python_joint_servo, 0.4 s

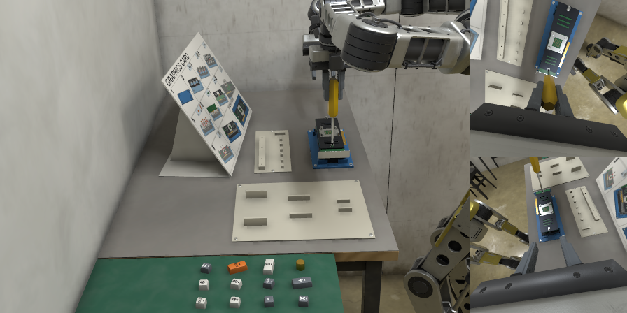R joints 83 15 -84 61 -54 80 100, 478 41 154, -37 60 -71, 85 53 0, 44. L joints 125 68 -115 126 -75 89 2, 340 263 194, 1 0 -100, -81 -59 0, 22. Torso joints 431. Base. Camera -238 1463 722, 53 -71 -46, -82 -57 -7
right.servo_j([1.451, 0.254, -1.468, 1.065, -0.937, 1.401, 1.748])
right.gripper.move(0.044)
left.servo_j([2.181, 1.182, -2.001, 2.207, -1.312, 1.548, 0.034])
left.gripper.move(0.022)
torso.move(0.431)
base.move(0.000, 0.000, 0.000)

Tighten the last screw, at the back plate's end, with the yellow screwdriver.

left.servo_j([2.166, 1.185, -1.984, 2.207, -1.316, 1.553, -0.113])
left.gripper.move(0.000)
